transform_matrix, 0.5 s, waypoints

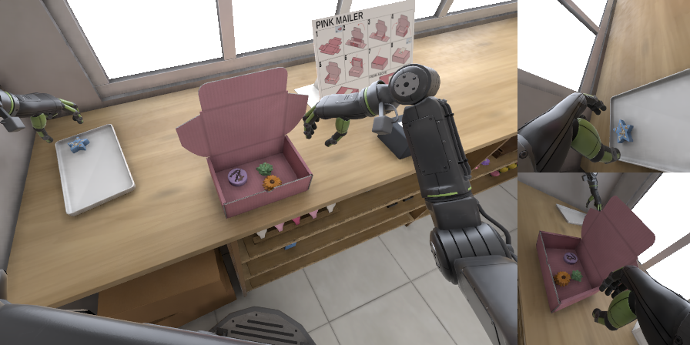R 542 -76 946, 5 13 -99, 35 93 14, 34, tips 15 23 124, 21 72 125, 4 71 125, -12 71 122, -28 74 109. L 531 637 892, 13 19 -97, -92 39 -4, 75, tips 15 -2 125, 24 -92 125, 6 -92 125, -10 -40 66, -21 -39 59. Base. Head 8 53. Camera 96 13 1373, 59 8 -80, 14 -99 0
right matrix: -0.934 0.353 0.053 0.542 0.356 0.925 0.130 -0.076 -0.003 0.141 -0.990 0.946; gripper: 0.034; thumb: 0.015 0.023 0.124; index: 0.021 0.072 0.125; middle: 0.004 0.071 0.125; ring: -0.012 0.071 0.122; little: -0.028 0.074 0.109
left matrix: -0.367 -0.922 0.127 0.531 -0.902 0.386 0.193 0.637 -0.226 -0.044 -0.973 0.892; gripper: 0.075; thumb: 0.015 -0.002 0.125; index: 0.024 -0.092 0.125; middle: 0.006 -0.092 0.125; ring: -0.010 -0.040 0.066; little: -0.021 -0.039 0.059
base: 0.000 0.000 0.000
head: 0.141 0.924

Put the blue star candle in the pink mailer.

right matrix: -0.934 0.352 0.052 0.542 0.356 0.925 0.132 -0.075 -0.001 0.141 -0.990 0.946; index: 0.021 0.071 0.125
left matrix: -0.423 -0.895 0.142 0.536 -0.867 0.446 0.222 0.642 -0.262 -0.029 -0.965 0.816; gripper: 0.072; thumb: 0.015 -0.003 0.125; index: 0.024 -0.091 0.125; middle: 0.006 -0.091 0.125; little: -0.021 -0.039 0.060
head: 0.143 0.922
